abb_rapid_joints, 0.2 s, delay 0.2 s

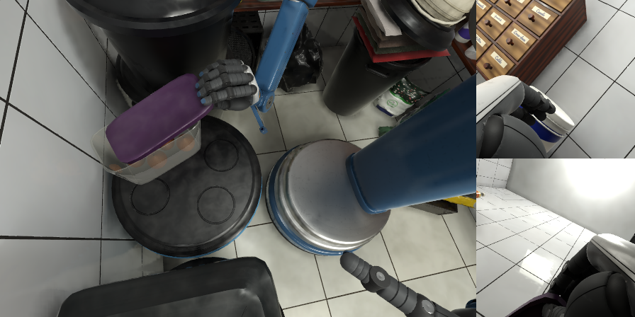R joints 19 41 -79 82 52 93 -39, 572 -183 832, 93 29 24, -29 14 95, 0, tips 24 61 173, 28 81 177, 6 77 176, -18 73 171, -39 79 155. L joints -45 -4 9 143 50 -4 30, 465 267 1021, 86 -51 -7, -51 -82 -25, 136, tips 21 15 175, 30 -148 177, 6 -149 178, -18 -150 173, -40 -147 146. Torso joints 418. Camera 583 143 1298, -12 -33 -93, -98 17 7
T_ROB_R: MoveAbsJ [18.7,41.4,-78.7,81.7,52.0,93.3,-39.4], vmax, fine, tool0;
T_ROB_R: g_MoveTo 0.0;
T_ROB_R: Set_thumb [23.9,60.6,173.4];
T_ROB_R: Set_index [28.2,81.1,177.4];
T_ROB_R: Set_middle [5.7,76.6,175.9];
T_ROB_R: Set_ring [-17.6,73.0,170.8];
T_ROB_R: Set_little [-38.7,79.4,155.3];
T_ROB_L: MoveAbsJ [-45.0,-3.5,8.9,143.3,50.3,-4.1,29.7], vmax, fine, tool0;
T_ROB_L: g_MoveTo 136.3;
T_ROB_L: Set_thumb [21.3,15.4,175.3];
T_ROB_L: Set_index [29.9,-148.5,177.0];
T_ROB_L: Set_middle [5.6,-149.0,177.9];
T_ROB_L: Set_ring [-17.8,-149.9,172.6];
T_ROB_L: Set_little [-39.9,-147.0,145.9];
Set_torso [417.7];

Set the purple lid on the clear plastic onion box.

T_ROB_R: MoveAbsJ [18.2,38.5,-79.0,75.8,51.7,95.6,-37.5], vmax, fine, tool0;
T_ROB_R: Set_thumb [15.4,76.5,167.3];
T_ROB_R: Set_index [28.4,59.8,168.2];
T_ROB_R: Set_middle [6.4,68.6,171.9];
T_ROB_R: Set_ring [-16.8,67.9,168.3];
T_ROB_L: MoveAbsJ [-45.0,-3.6,9.0,143.4,50.2,-4.2,29.7], vmax, fine, tool0;
